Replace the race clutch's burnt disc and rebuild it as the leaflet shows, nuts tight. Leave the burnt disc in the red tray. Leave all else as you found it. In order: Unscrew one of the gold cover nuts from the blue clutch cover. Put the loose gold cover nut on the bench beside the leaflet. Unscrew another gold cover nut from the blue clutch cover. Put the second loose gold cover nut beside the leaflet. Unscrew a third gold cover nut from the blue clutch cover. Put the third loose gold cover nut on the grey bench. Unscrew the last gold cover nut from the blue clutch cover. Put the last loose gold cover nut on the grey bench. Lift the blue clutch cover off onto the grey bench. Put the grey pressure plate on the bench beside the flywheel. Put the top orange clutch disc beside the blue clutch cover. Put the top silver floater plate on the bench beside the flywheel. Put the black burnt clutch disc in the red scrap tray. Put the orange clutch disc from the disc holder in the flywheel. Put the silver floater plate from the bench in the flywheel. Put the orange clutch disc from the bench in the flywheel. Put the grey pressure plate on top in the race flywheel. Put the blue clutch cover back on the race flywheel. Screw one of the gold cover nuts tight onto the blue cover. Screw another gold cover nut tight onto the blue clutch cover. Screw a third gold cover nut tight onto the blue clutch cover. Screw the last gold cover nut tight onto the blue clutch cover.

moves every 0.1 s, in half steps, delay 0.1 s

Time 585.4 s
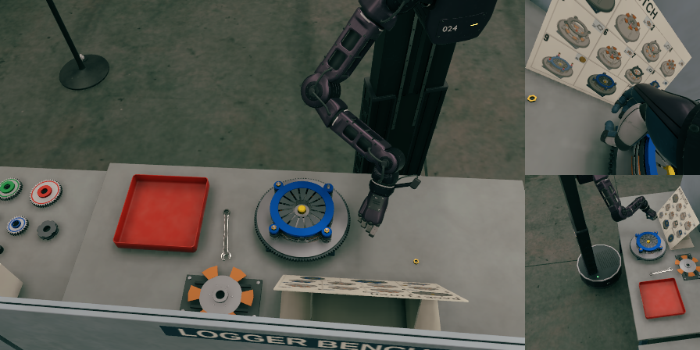C555 R548799416500600500456500410008t514525590i515555592m505536562r492534556l482533550e514736490

R433490509500524500500
R445500497500530500500
R447504490501532502500
R447508490501532502500
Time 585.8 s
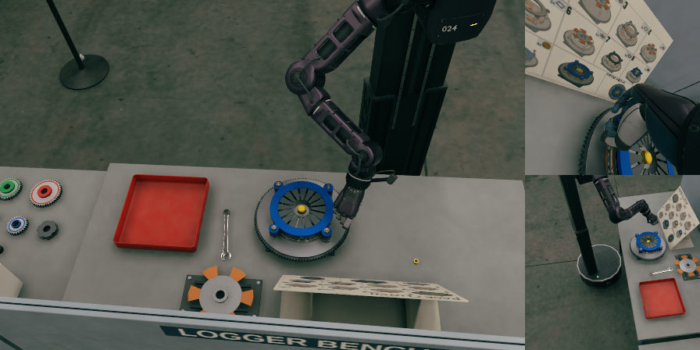C555 R535797418501600500443500418008t514524590i515555592m505536562r492534556l482533550e511733492

R447506490501534502500
R447506490500534500500
R451504491500532500500
R467502493498520501500
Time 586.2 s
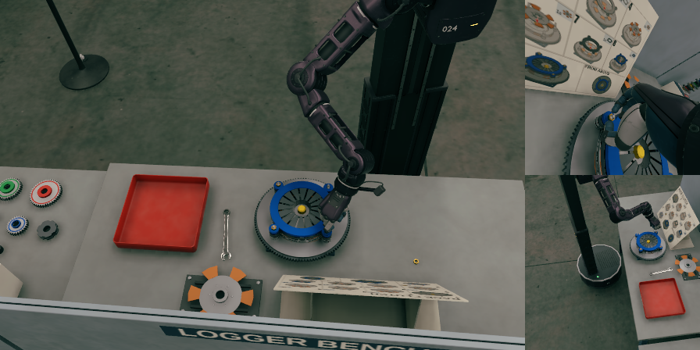C555 R525799416500600500428501430008t514524590i515555592m505536562r492534556l482533550e512734491

hold
hold
hold
hold
R503500501
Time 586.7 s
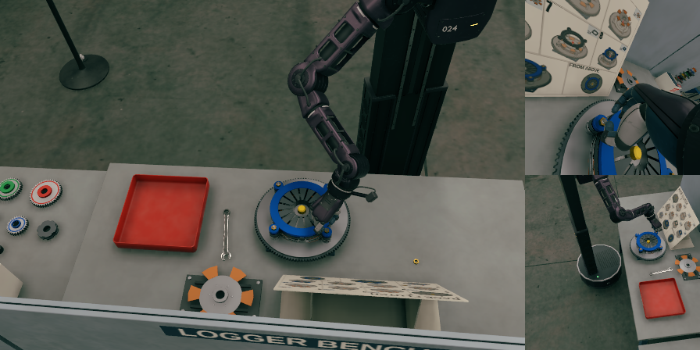C555 R521799416500600500423500437008t514524590i515555592m505536562r492534556l482533550e513734490

R503510501
R501526502
R501534502
R503530501e510508494
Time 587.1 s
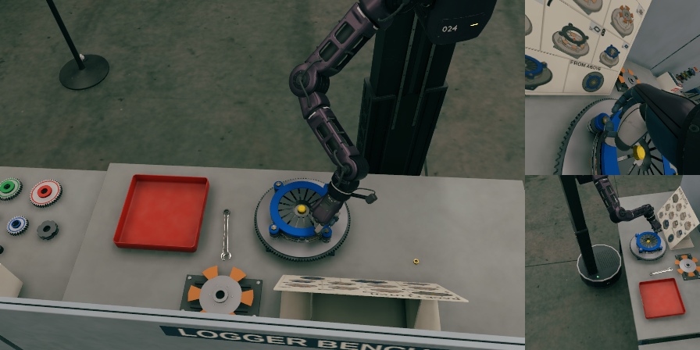C555 R521803416500600500423500437008t514524590i515555592m505536562r492534556l482533550e514736490

R504520509
R503508525
R512502521
R528500494
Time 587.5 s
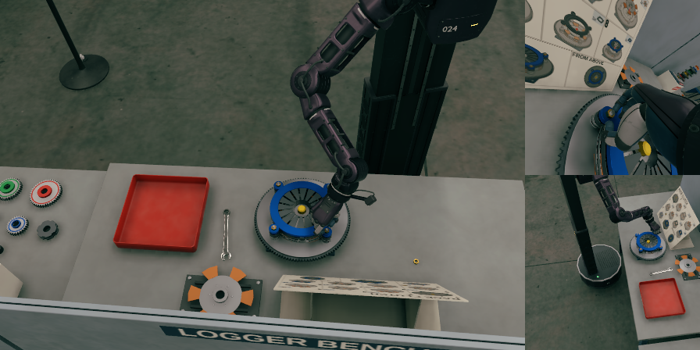C555 R521806418500600499423500437009t514524590i515556592m505536562r492534556l482533550e514736492

R523500465
R501502452i500496499
R477502473i501495499
R459500509
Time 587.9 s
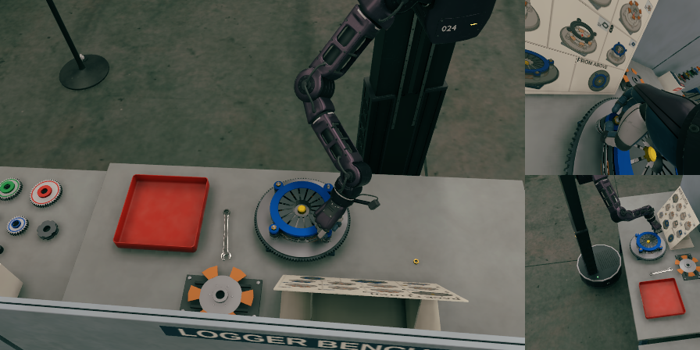C555 R522806413500600500423500437009t514524590i514555591m505536562r492534556l482533550e517738488

R473498540i500499500
R502498551i500501500
R526500535t494501500
R543500494500500500500t495501500
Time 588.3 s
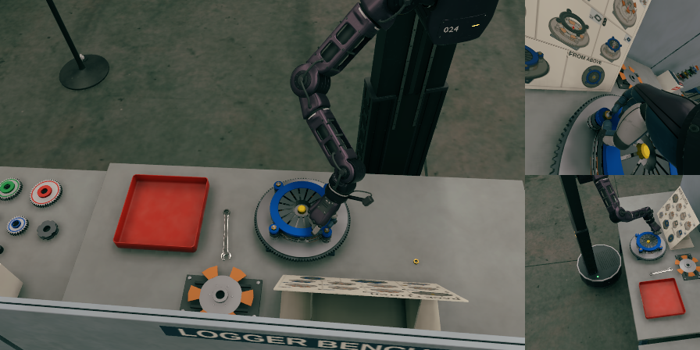C555 R520806418500600500423500437009t516524590i515554591m505536562r492534556l482533550e514736491

R529500463t499500500
R502500450i500498500
R478502470e497488480
R461500509
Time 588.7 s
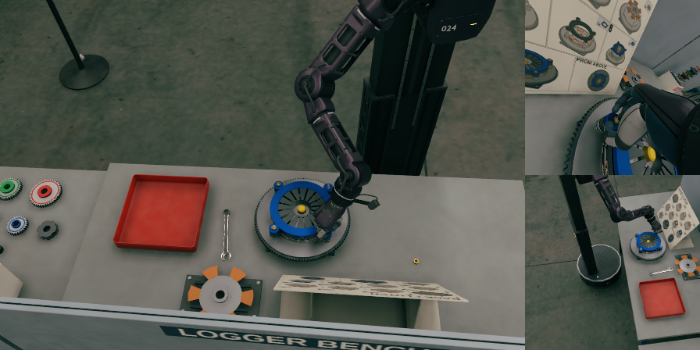C555 R521806412500600500422500437009t514524590i514555592m505536562r492534556l482533550e517737487

R473498540
R502500551
R524500529
R543500490
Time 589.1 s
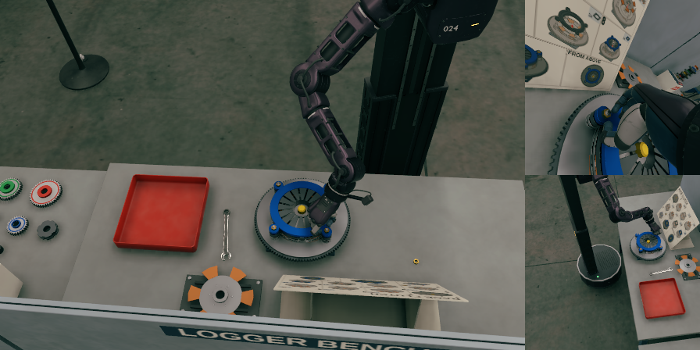C555 R520805419500600500422499437011t515524591i514557592m505536562r492534556l482533550e514736492

R535500463
R510502453i501493498
R482502475i502491497
R459498511
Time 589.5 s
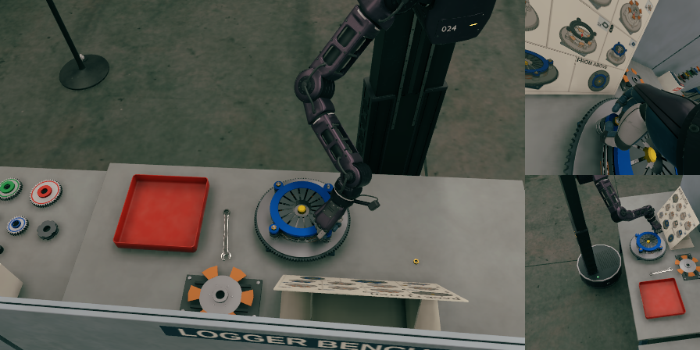C555 R522806413500600500422500437011t515523591i514555592m505536562r492534556l482533550e517738488

R468498540i500499500
R495500549t495505498i499501500
R520500535t492506498
R541500495t495505498
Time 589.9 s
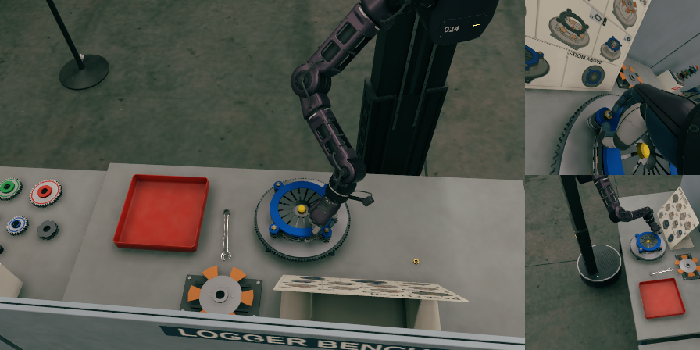C555 R520806418500600500422500437010t516523591i515554591m505536562r492534556l482533550e514736491

R531498463t499501500i500501501
R505498451t499499500
R478502472i501496499e495490481
R459500509
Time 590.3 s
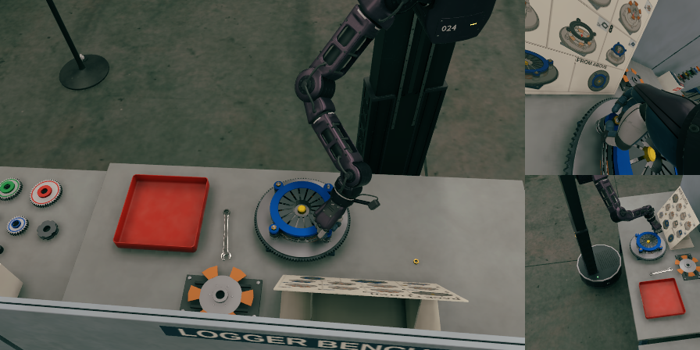C555 R522806412500600500422500437009t514525590i515555592m505536562r492534556l482533550e517738488

R472498539
R502498551
R526500529t496503499
R544500492
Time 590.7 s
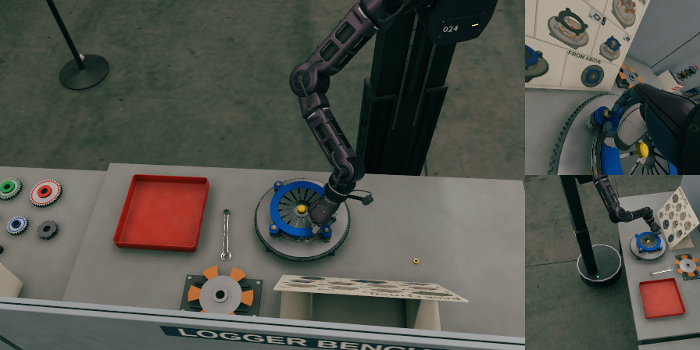C555 R520806419500600500422500437009t514524590i515554591m505536562r492534556l482533550e514736492

R531500463t500501500
R503500452i500499500
R478502472i500496499
R459498509i500499500
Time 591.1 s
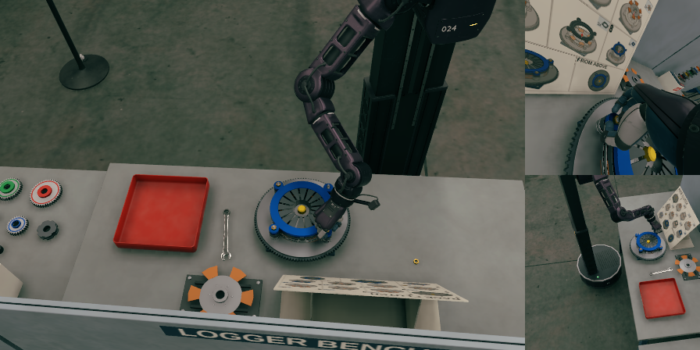C555 R522806412500600500422500437009t514525590i514555591m505536562r492534556l482533550e517738487

R472498539
R501498549t498501500
R526500529t495503499
R544500492
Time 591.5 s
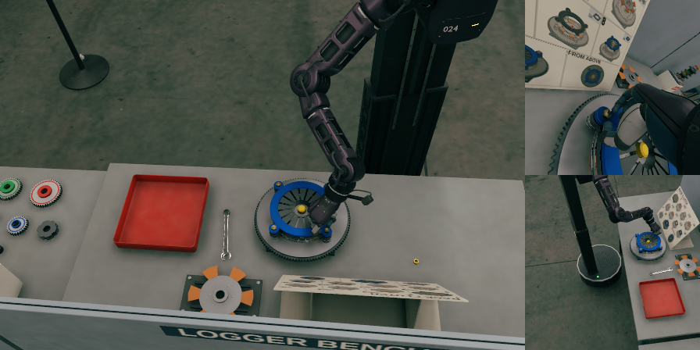C555 R520806419500600500422500437009t514524591i515555592m505536562r492534556l482533550e514736492

R531500463t500501500
R503500452t501500500e516500464
R477500473
R459498509
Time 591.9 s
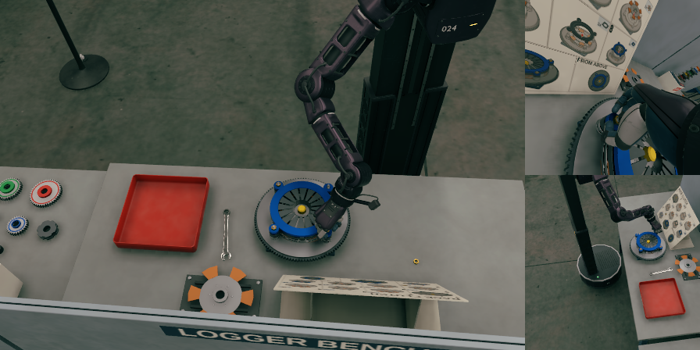C555 R521806412500600500422500437008t515525590i515555592m505536562r492534556l482533550e517737487

R473500540
R502498551t498501500
R526500529t495503499
R543500490
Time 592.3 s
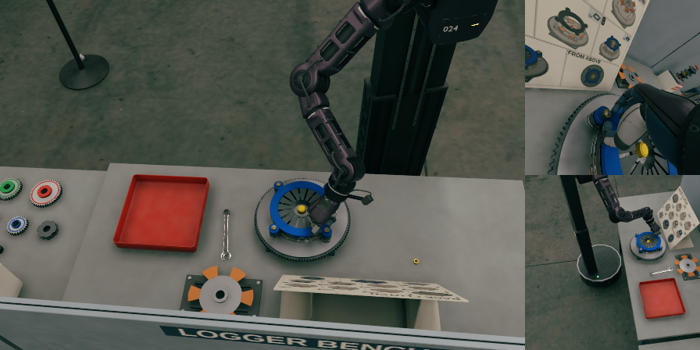C555 R520805419500600500422500437009t515524591i515555592m505536562r492534556l482533550e514736492

R530500461
R503498452
R477500473t501500500
R459500511
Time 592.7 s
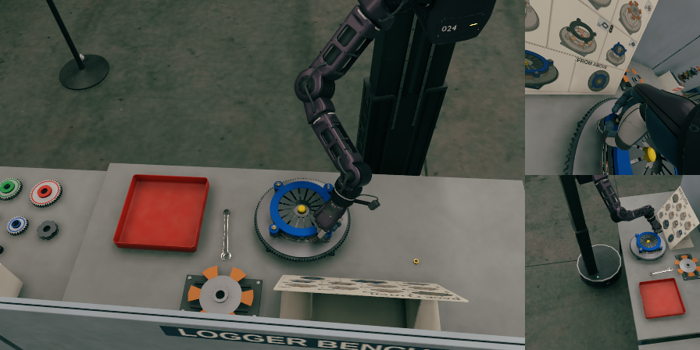C555 R522806413500600500422500437008t514525590i515555592m505536562r492534556l482533550e517738488

R473500540
R501498549t498501500e477488528
R526500529t495503499
R543500490
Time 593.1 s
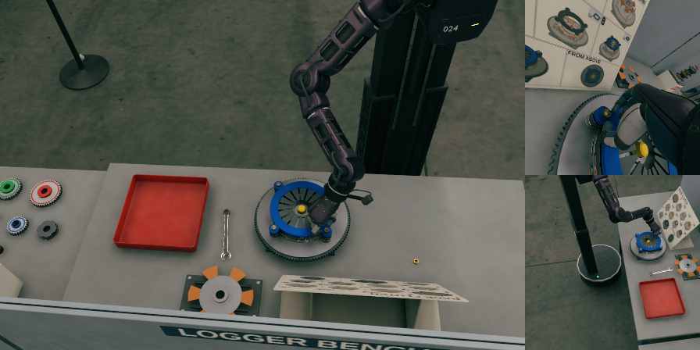C555 R520805419500600500422500437009t515524591i515555592m505536562r492534556l482533550e514736492

R533500462
R505498451
R477500473t501500500
R459498509
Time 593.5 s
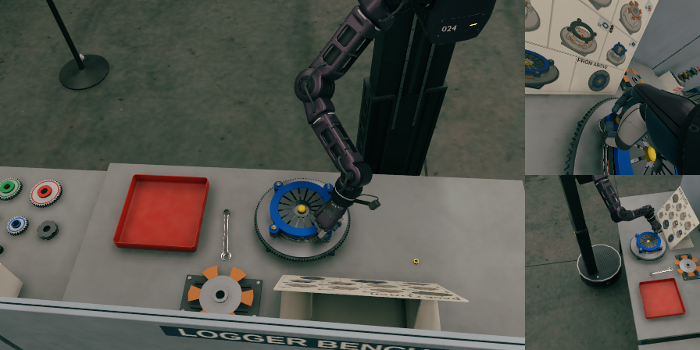C555 R522805412500600500422500437009t514524590i515555592m505536562r492534556l482533550e517737487

R473500540
R501498549
R526498529t496504499
R546500491t498502500
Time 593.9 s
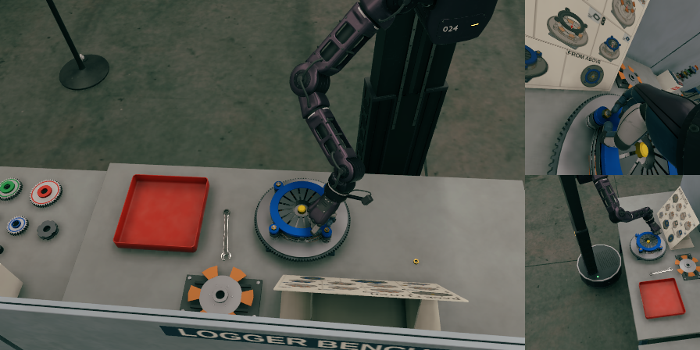C555 R519805419500600500422500437010t515523590i515555592m505536562r492534556l482533550e514736492

R542500469
hold
R517502489t501500500
Ri501497499
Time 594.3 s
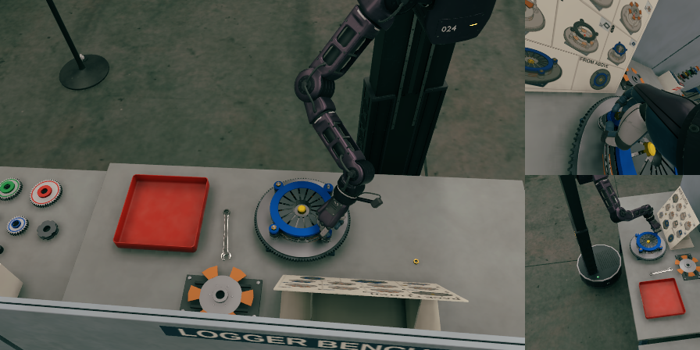C555 R525806415500600500422500437008t514525591i515555592m505536562r492534556l482533550e518739489

Ri500499500
hold
hold
R503498501
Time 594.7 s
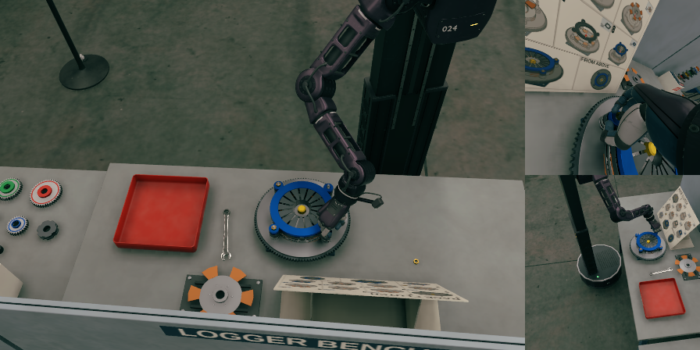C555 R525806415500600500422500437008t515525590i515554592m505536562r492534556l482533550e518739489

R501498502
hold
hold
hold
